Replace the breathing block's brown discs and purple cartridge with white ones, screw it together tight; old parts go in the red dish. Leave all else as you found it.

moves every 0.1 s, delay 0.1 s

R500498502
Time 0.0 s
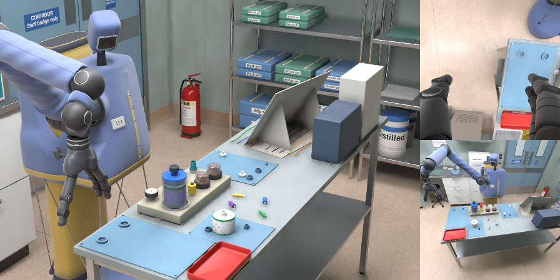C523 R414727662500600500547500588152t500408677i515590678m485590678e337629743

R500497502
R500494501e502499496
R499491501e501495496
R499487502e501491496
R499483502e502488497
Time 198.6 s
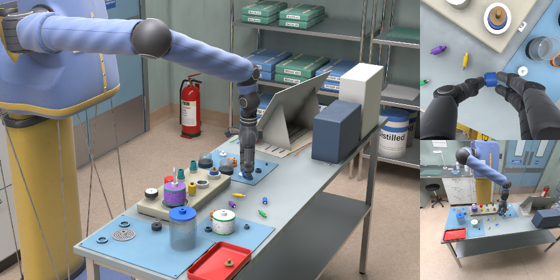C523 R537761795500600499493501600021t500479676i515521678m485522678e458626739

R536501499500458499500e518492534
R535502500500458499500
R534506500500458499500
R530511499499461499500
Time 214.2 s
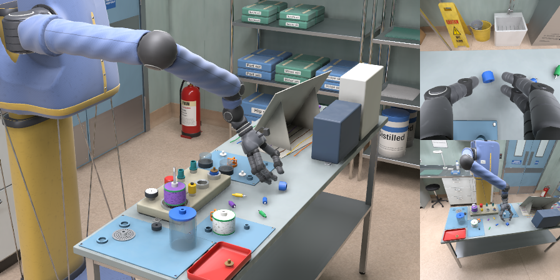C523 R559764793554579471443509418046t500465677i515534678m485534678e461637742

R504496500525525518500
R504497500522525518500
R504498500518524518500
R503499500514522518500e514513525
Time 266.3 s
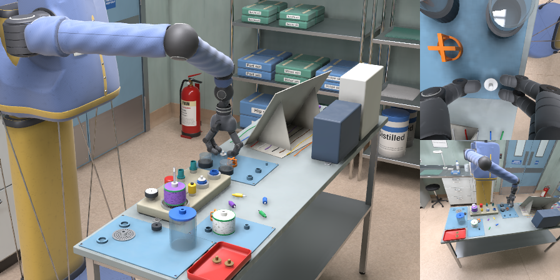C523 R514777865501600499413501550033t500472659i515527660m485527660e476640779

Rt500505500i500495500m500495500
Ri500495500
Rt500503500i500495500m500495500
Rt500502500i500495500m500495500
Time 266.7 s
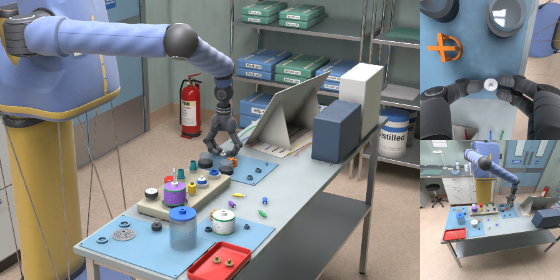C523 R514777865501600499413501550024t500476659i515522660m485523660e476640779

Rt500502500i500495500m500495500
Rt500503500i500495500m500495500
Rt500504500i500495500m500495500
Rt500504500i500495500m500495500
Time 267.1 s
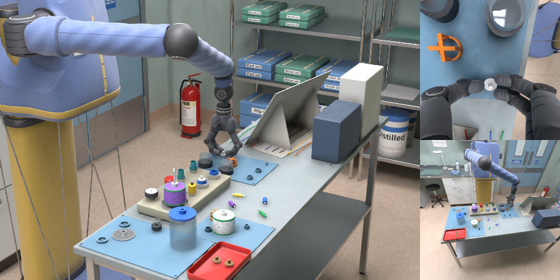C523 R514777865501600499413501550016t500479659i515517660m485517660e476640779

Rt500504500i500495500m500495500
Rt500499500i500495500m500500499
Ri500494499m500500499
Ri500494499
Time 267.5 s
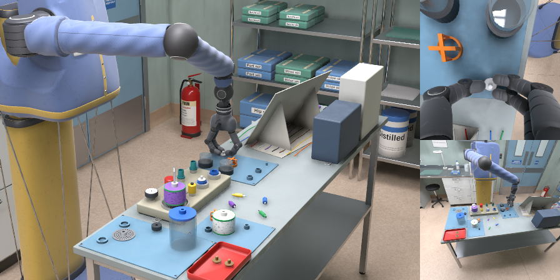C523 R514777865501600499413501550012t500480660i515514661m485515660e476640778

Ri500494499
Rt500503499i500498499m500499500
Rt500505498i500497498m500498499
Rt500506498
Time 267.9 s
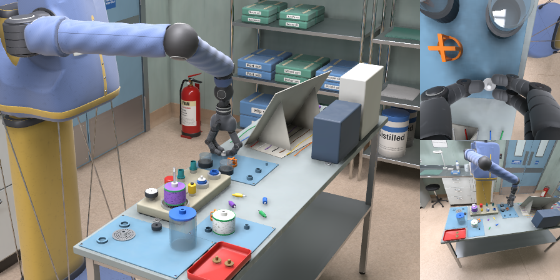C523 R514777865501600499413501550013t500478659i515512661m485515660e476640778

Rm500498499
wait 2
R499489500
R499477498
R498465490e495474488
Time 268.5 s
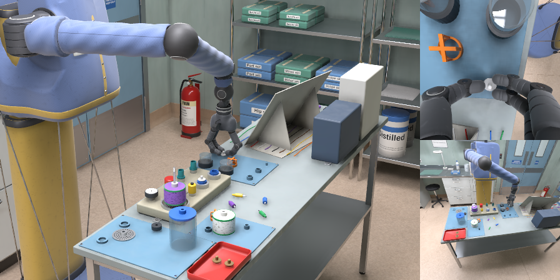C523 R514776865501600499413501550012t500480659i515513661m485515660e476639778

R496462480
R494467465
R492478452
R491487444
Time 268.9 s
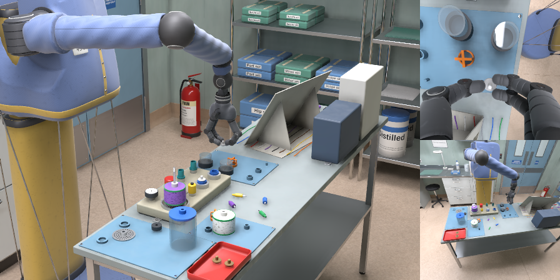C523 R513762857501600499413502550012t500480659i515513661m485515660e472628769

R491491442e477488453
R491492443e475488454
R491492444e474490456
R491492444e472492456
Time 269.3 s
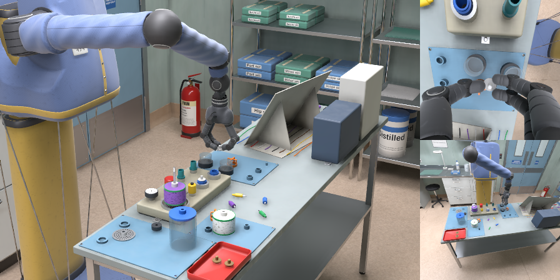C523 R510758833501600499413501550012t500480659i515513661m485515660e463622749

R491493444e471492458
R492495445e472493463
R492497450e474495468
R494504462e480501475
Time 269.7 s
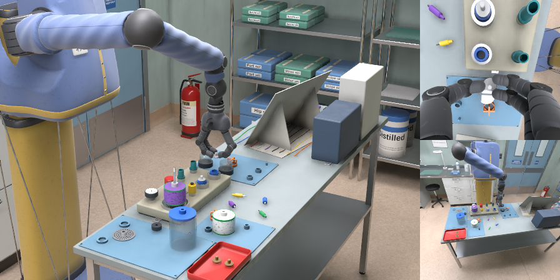C523 R506755809501600499413501549012t500480659i515513661m485515660e451618731

R496510476e489507485
R498510489
hold
R500501501
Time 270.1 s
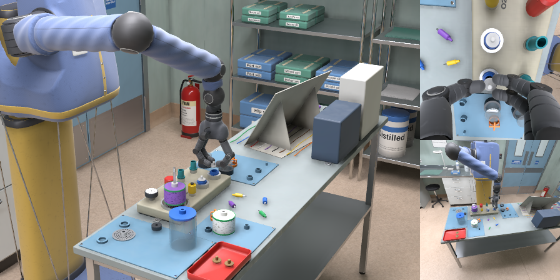C523 R505758797501600499413501550012t500480659i515513661m485515660e445619724

hold
hold
hold
hold
hold
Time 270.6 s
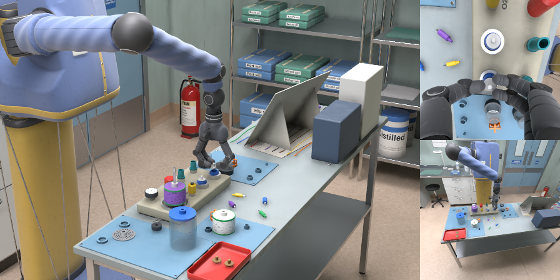C523 R505759796501600499413501550012t500480659i515513661m485515660e445620724

R500498503
hold
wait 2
R500500502
R500502502498500501500
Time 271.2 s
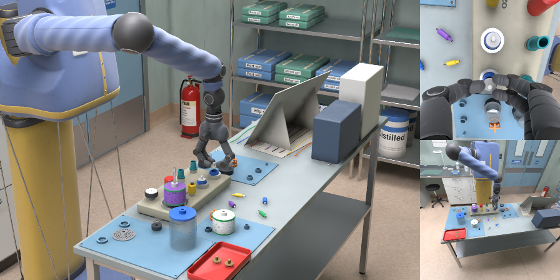C523 R505759797501600499413501550012t500480659i515513661m485515660e445620724

R500504502496500501500
R500504502495500501500
R500504501
R500503501
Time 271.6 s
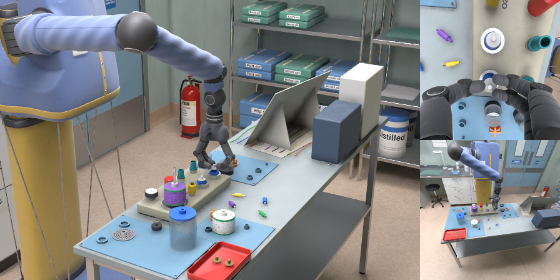C523 R505760797499600495413502549012t500480659i515513661m485515660e448620728

R499503500
R499503501
R500504502
R500504502
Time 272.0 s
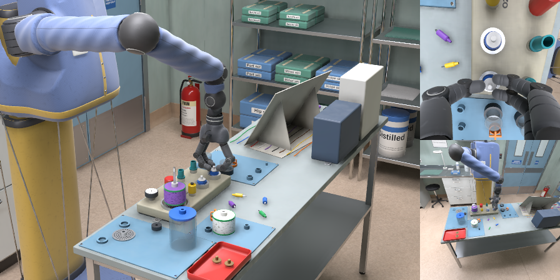C523 R505762797499600494413502549012t500480659i515513661m485515660e449621728

hold
R499499501
hold
hold
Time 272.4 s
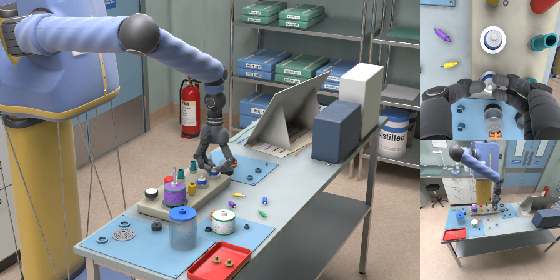C523 R505763797499600494413502549012t500480659i515513661m485515660e449622729

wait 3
Rt500503498i500497498
Rt500501500i500499500m500499500
Rt500499500i500501500m500501500
Rt500498500i500502500m500502500
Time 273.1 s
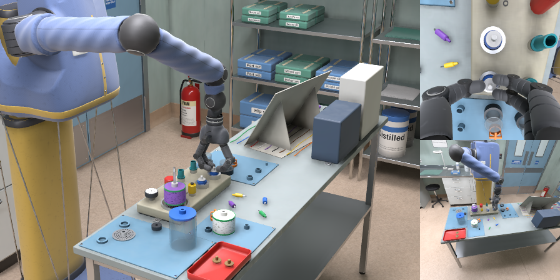C523 R505763797499600494413502549012t500480659i515513661m485515660e449622729

Rt500496500i500504500m500504500
Rt500495500i500505500m500505500
Rt500491500i500513500m500511500
Rt500494499i500511499
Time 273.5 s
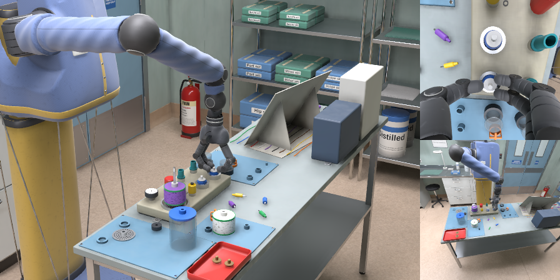C523 R505763797499600494413502549020t500476659i515517661m485519660e449622728

Rt500497499
hold
Ri500501500
hold
R500497502
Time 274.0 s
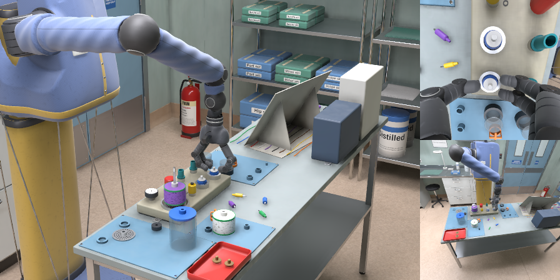C523 R505763797499600494413502549034t500471658i515527660m485527660e449622728

R500489502
R500482501
R499484501
R499491501
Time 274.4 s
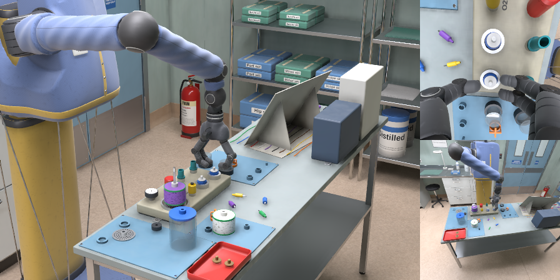C523 R505759797499600494413503550034t500471658i515527660m485527660e449619728

hold
hold
hold
hold
R499487501t500496500i500504500m500504500
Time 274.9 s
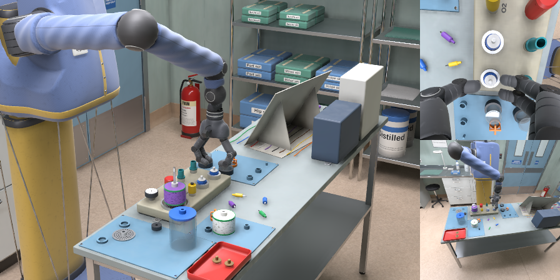C523 R505758797499600494413502549034t500471658i515527660m485527660e448618728

R497475498t500491504i500512508m500512508
R491466487t500486514i500520518m500520518
R483464474t500478518i500520516m500520516e471475476
R476465463501500500500i500513509e460475467
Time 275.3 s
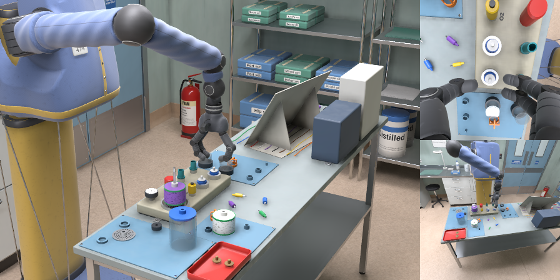C523 R503750794500600494413503549053t500463663i515538668m485538668e444613725

R473468457502500500500t500489506i500507503m500507503e453479463
R472471455e450483462
R472471455501500500500e449485465
R472471457501500500500e448485468
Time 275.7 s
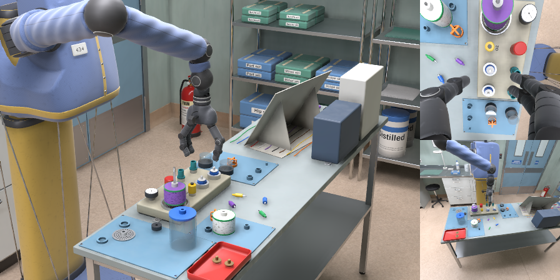C523 R493736777500600496413502549084t500446678i515552678m485553678e426603710

R472473457e448487471
R472479457501500501500e448493472
R472487457501500501500e450499474
R476497461501500500500e458504479
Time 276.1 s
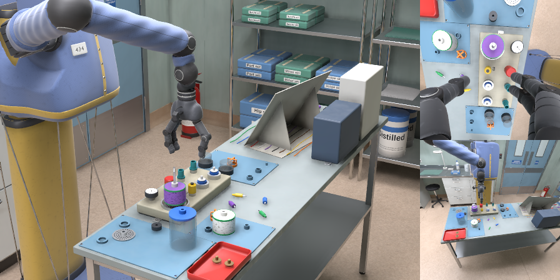C523 R481726758501600498413502549085t500446677i515553678m485553678e404597698

R480508469
R487525482
R495538493
R499540500e510524496
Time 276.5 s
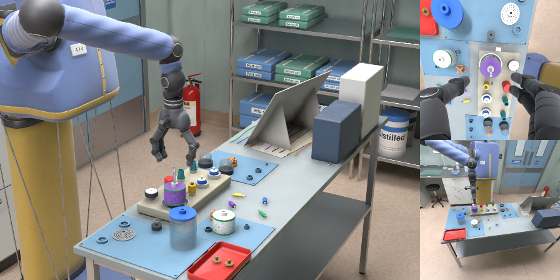C523 R473729744501600499413501549085t500446677i515553678m485553678e390601690

R500532502e509519498
R499518502e504512498
R498508502
hold
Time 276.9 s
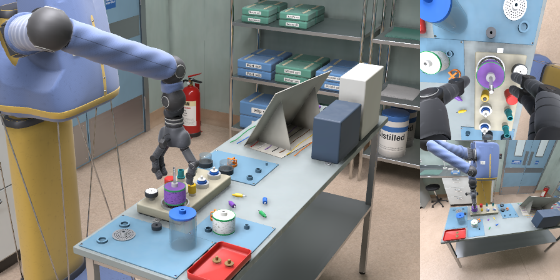C523 R473744744500600499413501549085t500446677i515553678m485553678e394608689

hold
hold
R499508501
R499516500
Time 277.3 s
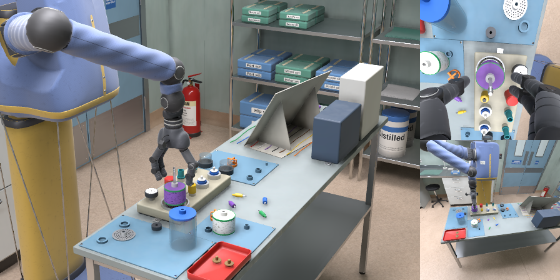C523 R473744744501600499413501549085t500446677i515553678m485553678e394609689

R498521500
R499518501
R500510502
R500502502
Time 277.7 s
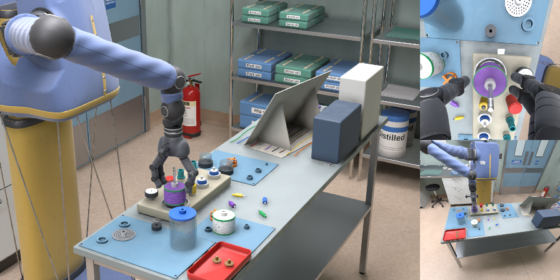C523 R473752743500600499413501549085t500446677i515553678m485553678e396614689

hold
hold
Rt500504500i500496500m500496500
Rt500505500i500495500m500495500
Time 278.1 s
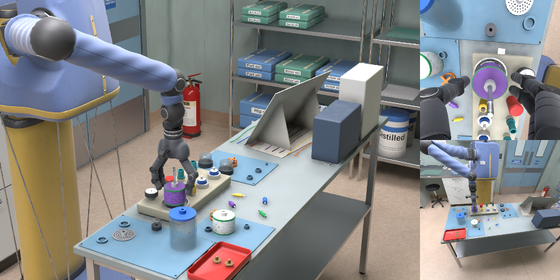C523 R473753744501600499413501549085t500446677i515553678m485553678e396615688

Rt500505500
Rt500505498i500495499m500495499
Rt500505496i500495496m500495496
Rt500505494i500495495m500495495
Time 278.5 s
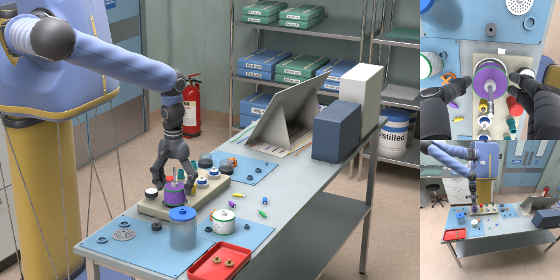C523 R473753744501600499413501549075t500451676i515548678m485548678e396615688

Rt500505493i500495493m500495493
Rt500500501i500495492m500495492
Rt500503501i500499501m500499501
Rt500508500i500497503m500497503
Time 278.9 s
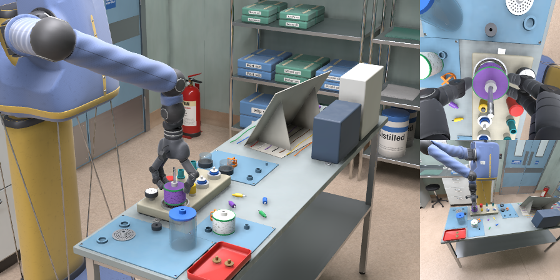C523 R473753744501600499413501549066t500454671i515543671m485543671e396615688

Rt500514497i500495504m500495504
Ri500492500m500492500
Rt500512497i500491499m500491499
hold
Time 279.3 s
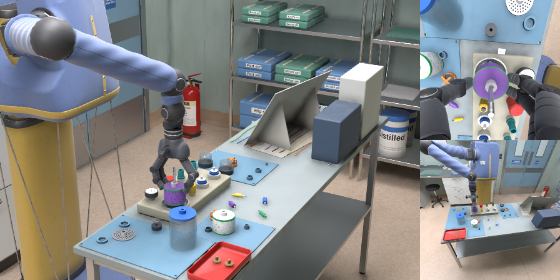C523 R473753744500600499413501549065t500456672i515543674m485543674e396615689

hold
R499488501
R499475501e492486500
R500465502e490480501
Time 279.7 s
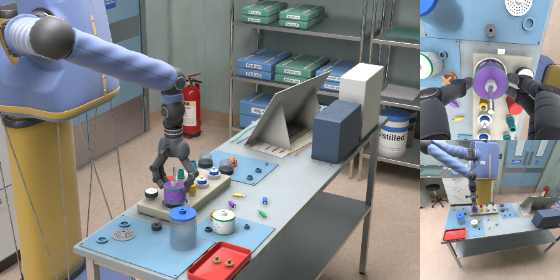C523 R473750743500600499413501549064t500456672i515542674m485542674e396614688

R500461502500500500500e489479501
R500460501e488480501
R500460501e489480502
R500461501e489481502
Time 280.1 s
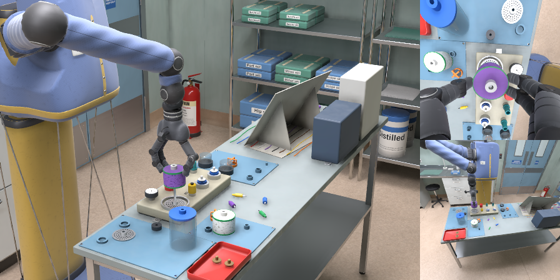C523 R473735744501600500413501549064t500456672i515542674m485543674e391605689

R501461501e490482502
R501462500e490482503
R502465496e489484502
R506476486e490491500
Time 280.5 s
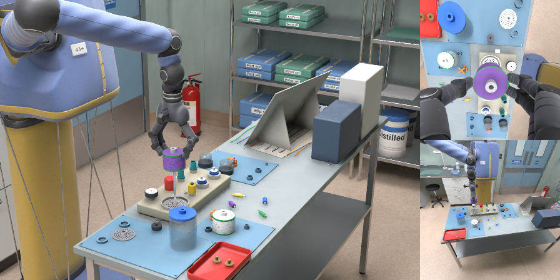C523 R473720743501600499413501549064t500456672i515543674m485543674e387596690

R510489473e492500497
R514504459e495508495
R517512450e497512494
R518516446e500514495
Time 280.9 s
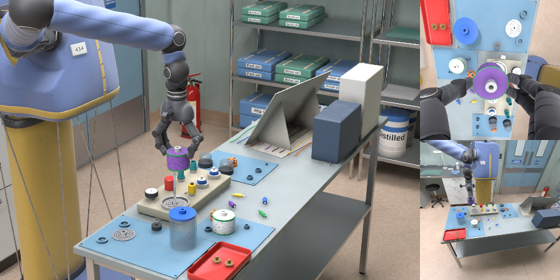C523 R478717730500600500413500549064t500456672i515543674m485543674e384595690

R519516445e503515496
R519516445e506514497
R519516445e509514498
R519516445e512515499
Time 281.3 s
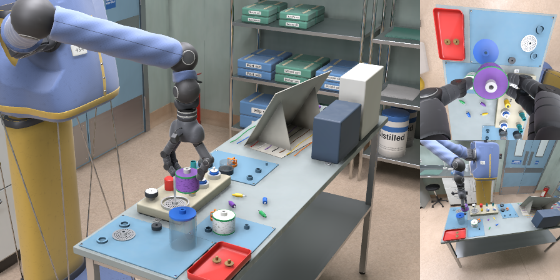C523 R486725706500600501413499549064t500456672i515543674m485543674e385600688

R519516445e512524497
R518519447e514532496
R517523449e517529499
R517528452498500499500
